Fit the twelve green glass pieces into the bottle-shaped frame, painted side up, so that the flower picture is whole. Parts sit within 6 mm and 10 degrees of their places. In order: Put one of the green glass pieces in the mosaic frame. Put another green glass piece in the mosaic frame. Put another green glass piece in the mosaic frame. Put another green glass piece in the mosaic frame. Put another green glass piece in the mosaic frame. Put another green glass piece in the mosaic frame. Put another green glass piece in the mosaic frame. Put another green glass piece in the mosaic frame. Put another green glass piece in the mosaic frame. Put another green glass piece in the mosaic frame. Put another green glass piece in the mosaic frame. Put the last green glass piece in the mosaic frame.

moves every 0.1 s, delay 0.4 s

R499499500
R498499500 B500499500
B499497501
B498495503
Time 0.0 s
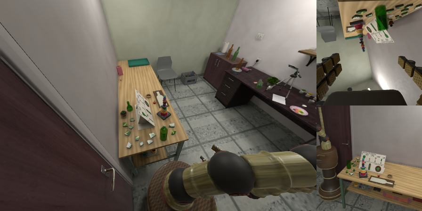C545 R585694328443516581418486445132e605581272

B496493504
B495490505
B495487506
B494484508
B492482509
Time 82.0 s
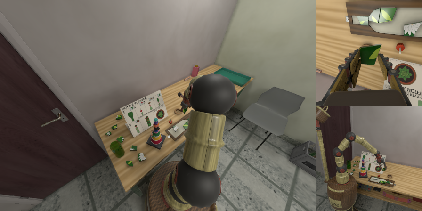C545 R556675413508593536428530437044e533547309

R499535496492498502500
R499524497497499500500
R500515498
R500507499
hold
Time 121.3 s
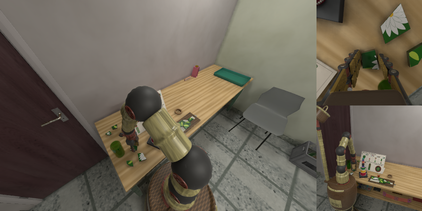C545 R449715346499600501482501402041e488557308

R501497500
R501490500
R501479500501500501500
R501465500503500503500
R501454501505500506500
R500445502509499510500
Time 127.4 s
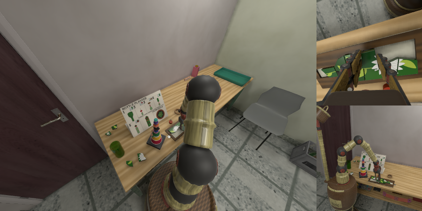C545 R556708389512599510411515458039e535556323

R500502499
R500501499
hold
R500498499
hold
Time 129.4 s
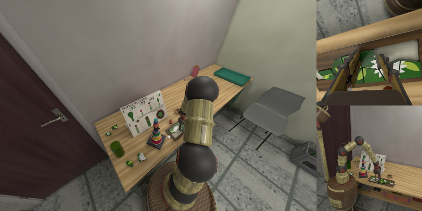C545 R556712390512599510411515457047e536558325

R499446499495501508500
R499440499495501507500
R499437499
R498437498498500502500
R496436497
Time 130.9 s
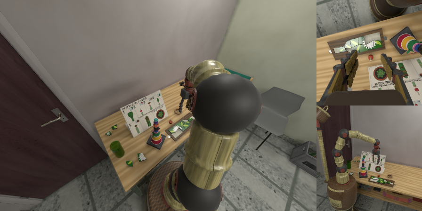C545 R541634381501600503412503452058e525534278

R449489466509485502500
R449492466510483503500
R449496467509482504500
R449499467509481505500
R449502467508481506500
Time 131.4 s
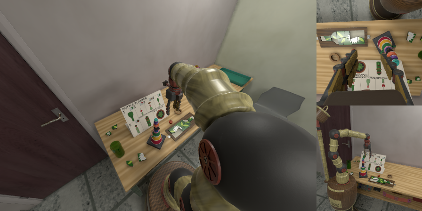C545 R515624364501599512426508433058e527535252

R450504467507481506500
R450507467505480506500
R450511467503480505500
R450515467501480504500
R451520468501481504500
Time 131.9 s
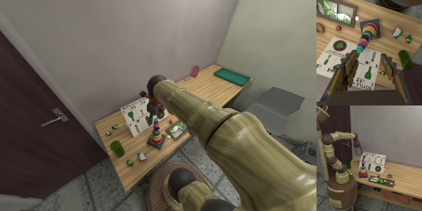C545 R486623347488595528451519415058e544541237

R453525469501482504500
R458533471501484504500
R464541475500487504500
R472549480499491503500
R480554485498494502500
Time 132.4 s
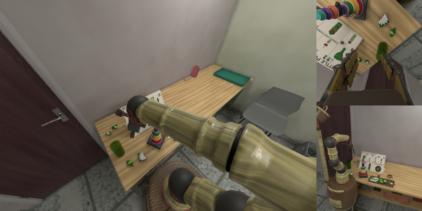C545 R459632329473592527483523404058e554541248

R489559489497496499500
R495561493496498495500
R499561495493499488500
R501560497490500483500
R502558498490500483500
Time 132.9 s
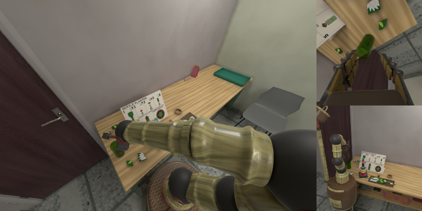C545 R442657319466592521500522402058e540539263

R503553498491500486500
R504544498494501491500
R504535499497501495500
R504526499499500498500
R502518499500500499500
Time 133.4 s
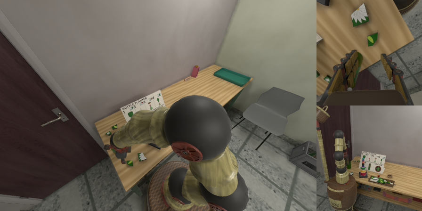C545 R441690317491599506505506400058e504543283

R502509499
hold
hold
hold
hold
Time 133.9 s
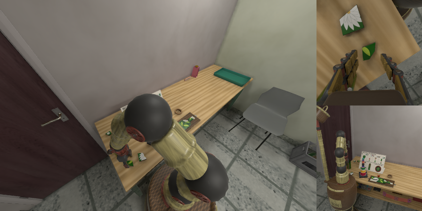C545 R442707316500600501505501400058e491550290

hold
R501498501
hold
hold
hold
R501504501500500500492
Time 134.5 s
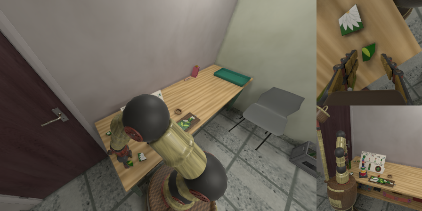C545 R442707317499600501505501400058e492549290

R501510502
R502513501
R502513500
R501511500500501501500
R501508500
R502504500
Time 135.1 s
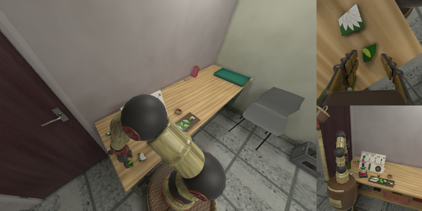C545 R442710317500600501505501400058e488552292

R502501500500500500484
R501499499
hold
R501498499
hold
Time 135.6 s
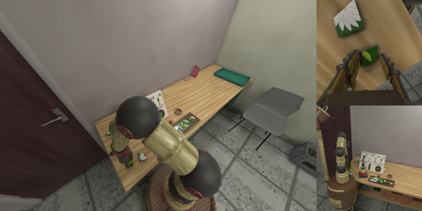C545 R442715317499600501504501400049e486554293

hold
R501489500500499501495
R501478500500497501500
R501465500501492502500e528485484
R500456500503487505500
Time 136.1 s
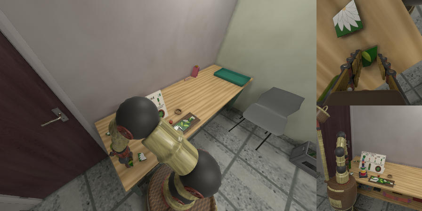C545 R442715317499600501504501400037e486554293

R501448500506482509500
R500442501509479512500
R500441502512478512500
R500442503513478512500
R501442504512478509500
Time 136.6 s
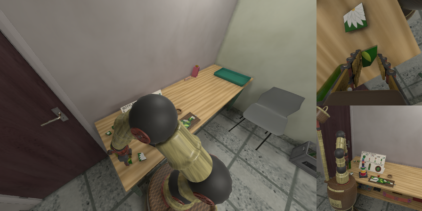C545 R442698317493600504519505402037e505544282

R503442505512477504500
R506442507512477501500
R510442510512478499500
R517444515512480496500
R524448521511482494500
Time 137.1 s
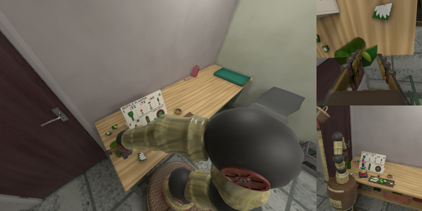C545 R442666318468593518553533422037e538539264

R532455527510484491500
R538463532510486490500
R543471536510488489500
R546477538510489488500
R547482540509489487500
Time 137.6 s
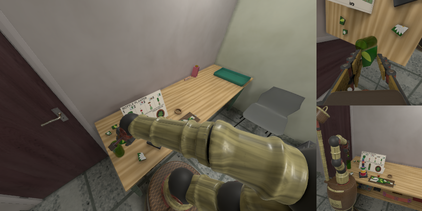C545 R449640325464590524577543454037e552541251

R548485540507489487500
R549489540504489486500
R550491540502488485500
R550494541500486485500
R550496540499485485500
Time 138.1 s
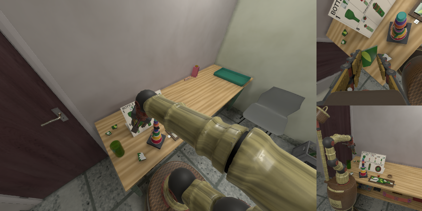C545 R474624345476591533594530485037e545541237

R550498540497484486500
R551500539496483487500
R551502539495482489500
R550504539495481490500
R549507538496480491500
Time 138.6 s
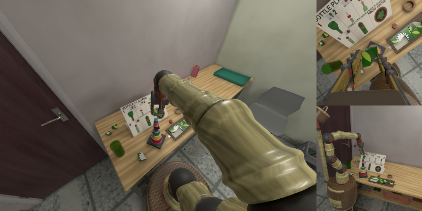C545 R498620364490595530599508509037e531537244

R549509538498479492500
R549511537499478493500
R548514536500478493500
R547517536500477493500
R545520535500477493500
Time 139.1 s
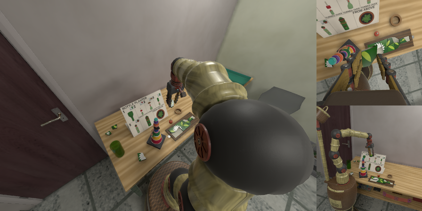C545 R527622386500598519588491547037e524533273

R543526534500477493500
R540532531500477493500
R534540526500476494500
R528546521500475494500
R521553514499475494500
